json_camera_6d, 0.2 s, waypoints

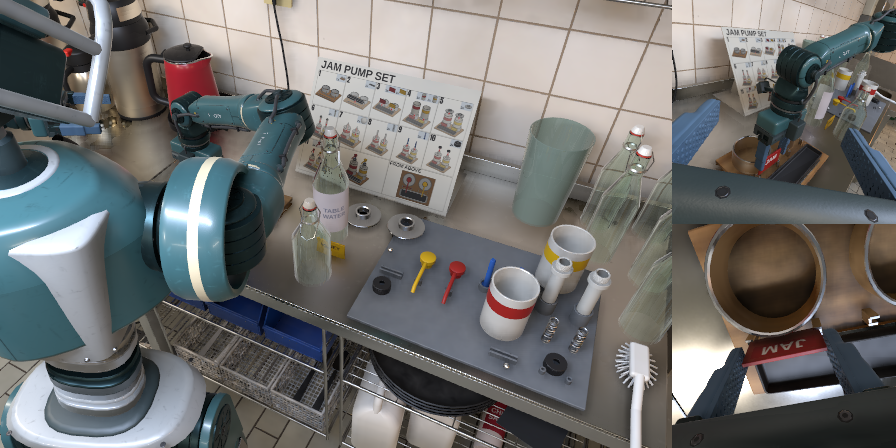R -322 -96 1211, -5 71 70, 89 35 -28, 69. L -499 -234 1060, 98 -4 18, 16 68 -72, 110. Base. Camera 819, 0 -73 -68
{"right": {"position": [-0.322, -0.096, 1.211], "rotation": [0.446, -0.610, 0.655, 0.893, 0.348, -0.285], "gripper": 0.069}, "left": {"position": [-0.499, -0.234, 1.060], "rotation": [0.096, -0.734, -0.672, 0.164, 0.678, -0.717], "gripper": 0.110}, "base": [0.000, 0.000, 0.000]}

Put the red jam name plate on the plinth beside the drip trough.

{"right": {"position": [-0.322, -0.092, 1.215], "rotation": [0.446, -0.607, 0.657, 0.895, 0.316, -0.316], "gripper": 0.059}, "left": {"position": [-0.499, -0.234, 1.060], "rotation": [0.096, -0.734, -0.672, 0.164, 0.678, -0.717], "gripper": 0.110}, "base": [0.000, 0.000, 0.000]}
